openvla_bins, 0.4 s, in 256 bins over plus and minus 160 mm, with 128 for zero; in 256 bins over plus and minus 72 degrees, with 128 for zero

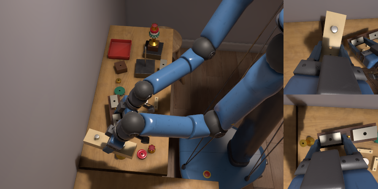R -98 111 1273, -47 57 67, -17 -81 57, 75. L -118 182 1098, -40 40 82, 33 -77 54, 56. Base. Camera 1204, 0 -57 -82

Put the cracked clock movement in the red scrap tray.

129 128 128 128 128 128 156 128 128 128 128 128 128 124 128 128 128
